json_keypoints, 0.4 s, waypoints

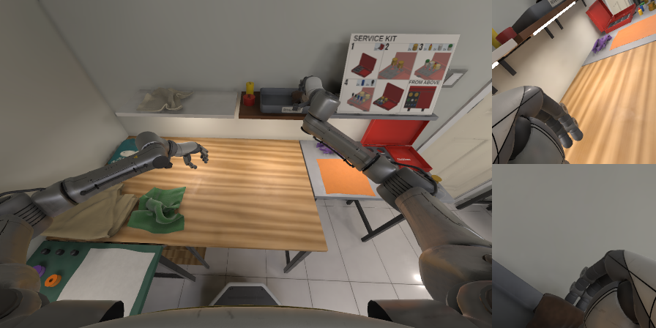R 869 -256 390, 71 -3 -70, 70 -3 71, 32, tips 15 28 134, 25 75 135, 6 75 135, -12 76 132. L 642 213 173, 11 -13 -98, -64 75 -17, 35, tips 14 -25 134, 25 -76 135, 6 -77 135, -11 -77 132. Base. Head 0 48. Camera 135 0 737, 66 0 -75, 0 -100 0
{"right": {"points": [783.6, -252.7, 474.8, 850.6, -255.6, 372.1, 886.9, -257.0, 408.7], "thumb": [14.8, 27.7, 133.8], "index": [25.0, 75.4, 134.9], "middle": [6.2, 75.4, 135.4], "ring": [-11.8, 76.1, 132.0]}, "left": {"points": [629.0, 229.1, 291.4, 624.5, 233.7, 168.5, 659.5, 192.2, 178.0], "thumb": [14.4, -25.1, 134.2], "index": [24.9, -76.3, 135.3], "middle": [6.4, -76.6, 135.3], "ring": [-11.2, -77.1, 131.7]}, "base": [0.0, 0.0, 0.000], "head": [-0.002, 0.839]}

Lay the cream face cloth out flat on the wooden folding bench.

{"right": {"points": [785.9, -253.1, 480.7, 843.2, -255.8, 369.8, 893.1, -257.8, 417.0], "thumb": [13.6, 17.9, 133.8], "index": [24.8, 83.1, 135.6], "middle": [6.2, 83.4, 134.4], "ring": [-11.0, 83.0, 131.1]}, "left": {"points": [629.0, 229.0, 291.5, 624.5, 233.5, 168.6, 659.4, 192.2, 178.0], "thumb": [14.0, -24.7, 134.2], "index": [24.9, -76.5, 135.5], "middle": [6.4, -76.6, 135.4]}}
